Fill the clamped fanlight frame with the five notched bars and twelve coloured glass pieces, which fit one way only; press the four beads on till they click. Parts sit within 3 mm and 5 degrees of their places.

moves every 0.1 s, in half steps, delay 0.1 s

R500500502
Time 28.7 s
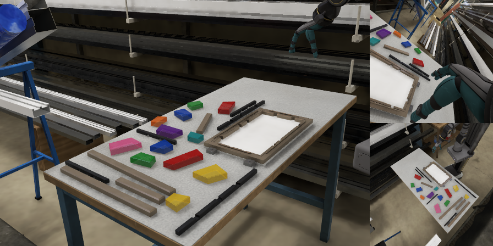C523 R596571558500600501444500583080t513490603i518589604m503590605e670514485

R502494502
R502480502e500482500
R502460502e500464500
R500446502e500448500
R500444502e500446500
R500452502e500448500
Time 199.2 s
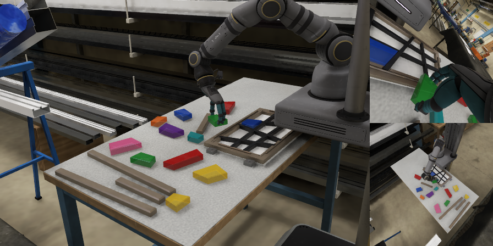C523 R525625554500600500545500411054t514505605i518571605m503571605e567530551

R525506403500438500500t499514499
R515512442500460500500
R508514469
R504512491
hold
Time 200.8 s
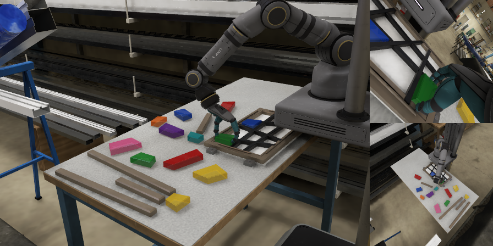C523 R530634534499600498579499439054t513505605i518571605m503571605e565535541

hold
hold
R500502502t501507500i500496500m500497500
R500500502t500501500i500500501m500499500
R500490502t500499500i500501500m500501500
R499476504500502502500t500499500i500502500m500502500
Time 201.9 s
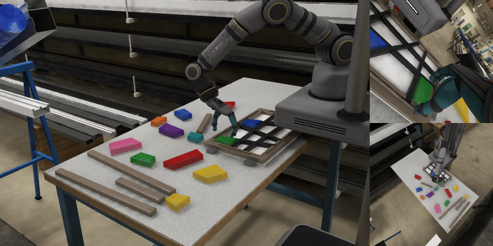C523 R528628538499600498571500430064t513500604i518577605m503577605e566532544

R441498619500594500500
R438500625500600500500
R438500625500600500500
R438500625500600500500
R437500627500600500500
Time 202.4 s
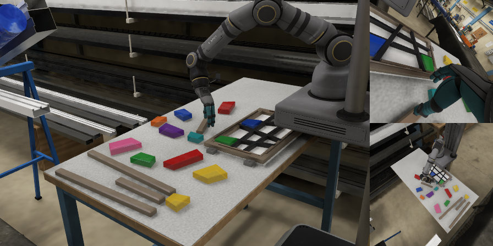C523 R515628562499600499512499401066t513499604i518579605m503579605e564534557

R437500627500602500500
R439498627500602500500
R440498623500600500500
R441500617500594500500
R451506599500580500500
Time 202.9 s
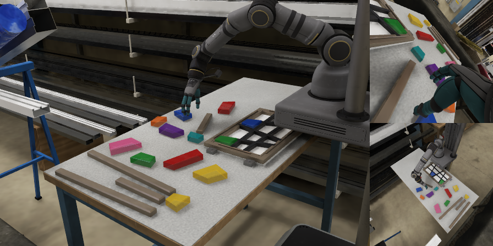C523 R502628589500600500441500420067t513499604i518579605m503579605e564538568

R461512576502562500500
R477520548502540500500
R487522524
R497518507500508502500
R500508502
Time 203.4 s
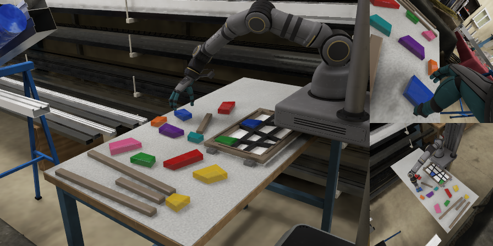C523 R494631604501600500412500452067t513499604i518579605m503579605e562544572

R500502500
hold
hold
hold
R502514500502500500500t500503500i500497500m500497500
R502528500t500505500i500494500m500495500
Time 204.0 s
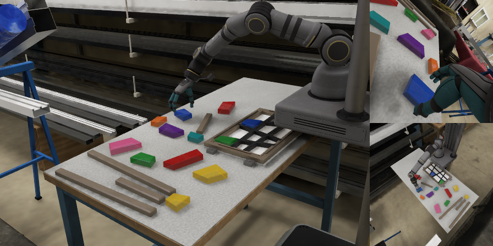C523 R494632604500600499412500453066t513499604i518579605m503579605e562544572

R502532500t500505500
R500524500t500505500i500495500m500495500
R502514500500498500500t500505500i500495500m500495500
Rt500505500i500495500m500495500
Rt500505500i500495500m500495500
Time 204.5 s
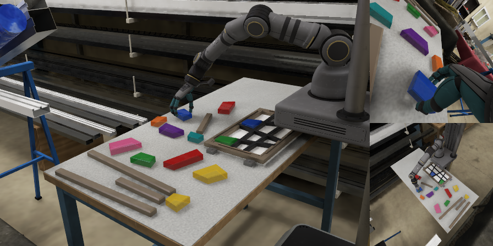C523 R494637604500600500412500452049t513508604i518569605m503570605e561547573

Rt500505500i500495500m500495500
Rt500505500i501500500m500495500
Rt500502500i500499500m500499500
Rt500507499i500495499m500498499
Rt501512499i499491499m500496499
Rt501514498
Rt501514498i500490499m500494499
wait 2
R500484500
R500466500
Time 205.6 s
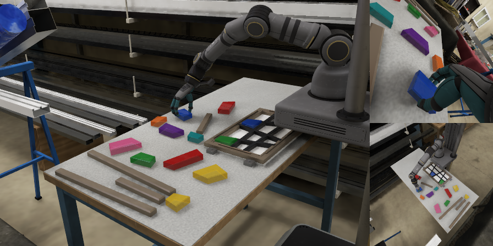C523 R494637604500600500412500452042t513511604i518566605m503567605e561547573

R503446496500498500500
R510436488500492500500
R529444463500474500500
R549460434500456500500
R569480403500436500500
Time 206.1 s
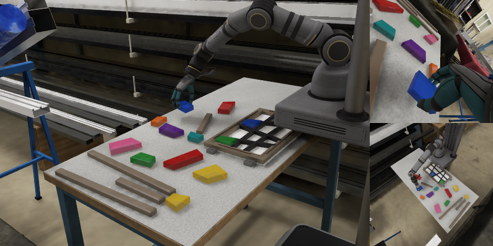C523 R498626598500600501419500442042t513511604i518566605m503567605e564538569

R584490381500424500500
R592496369498416498500
R597498366498412498500
R597498364498410498500
R597498366498410500500
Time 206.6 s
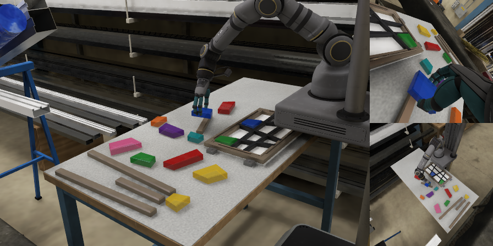C523 R517625572499600501466500406042t513511604i518566605m503567605e569527560

R597498364498410498500
R597498366498410498500
R597498364500410498500
R597498366500412498500
R597498366500412498500
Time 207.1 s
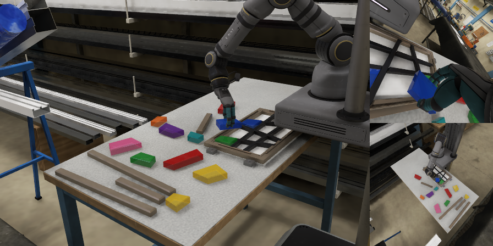C523 R535625545499600500525500403042t513511604i518566605m503567605e574521551

R594498371498414498500
R582502389498424500500
R565504413498440500500
R543510445500462500500
R522514472
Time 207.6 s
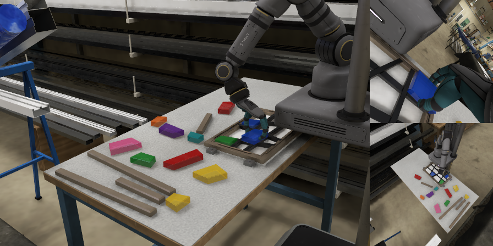C523 R552626521499600500572500431042t513511604i518566605m503567605e580518539

R508512489
R502506498498498500500
hold
hold
hold
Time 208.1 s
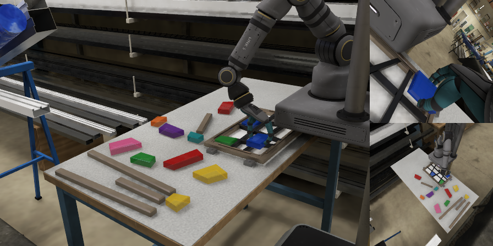C523 R554628518500600500576500435042t513511604i518566605m503567605e579519537

R500506502500500498500
R500514502502500498500
R500520502
R500522502
R502520502
R500516502
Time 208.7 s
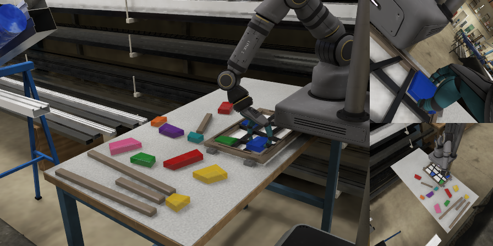C523 R554632518501600501576500435042t513511604i518566605m503567605e577522536

R500512502
R500508502
hold
hold
R502504502t500511499i499493499m500496499
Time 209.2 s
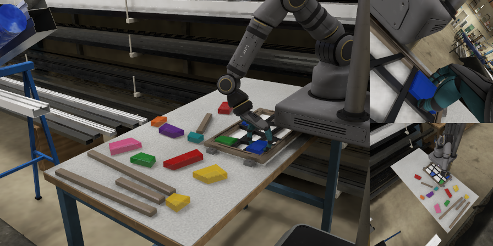C523 R554634518500600500576500435042t513511604i518566605m503567605e576523536

R502502502t500504500i500498500m500499500
R500490502t500499500i500501500m500501500
R497478504500502500500t500499500i500502500m500502500
R490464510500510500500t500499500i500502500m500502500
R480460521500522500500t500497500i500505500m500504500
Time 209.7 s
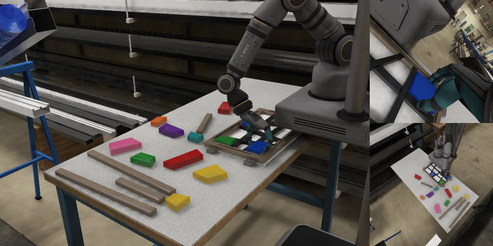C523 R554633518501600500576500435045t513509604i518567605m503568605e576522536

R458470541500544500500t500496500i500505500m500505500
R434484557500564500500
R415496573500584500500
R405500584500594500500
R400500589500600500500
